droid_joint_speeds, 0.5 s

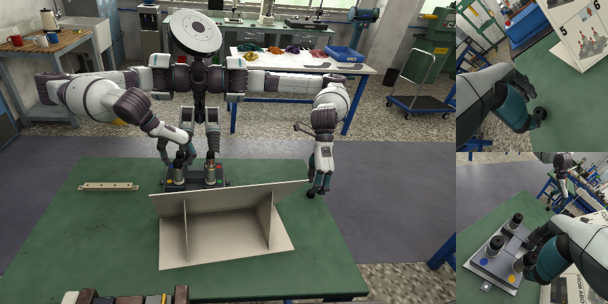R joints 139 46 -88 103 121 -67 -39, 694 -66 148, 2 0 -100, -6 100 -1, 39, tips 21 29 153, 34 87 154, 9 88 155. L joints 144 80 -102 112 73 -62 37, 727 454 65, 0 0 -100, -100 0 0, 39, tips 22 -28 153, 33 -87 155, 9 -88 155. Torso joints 249. Base. Camera 1422 32 717, -81 9 -58, 7 100 6

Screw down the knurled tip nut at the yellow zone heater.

[-0.09, -0.47, 0.07, -0.54, 0.33, -1.14, -1.67, 0.67, 0.000, 0.000, 0.000, 0.000, 0.000, 0.000, 0.000, 0.000, 0.000, 0.00, 0.00, 0.00, 0.00, 0.00, 0.00, 0.00, 0.67, 0.000, 0.000, 0.000, 0.000, 0.000, 0.000, 0.000, 0.000, 0.000, 0.002, 0.000, 0.000, 0.000]
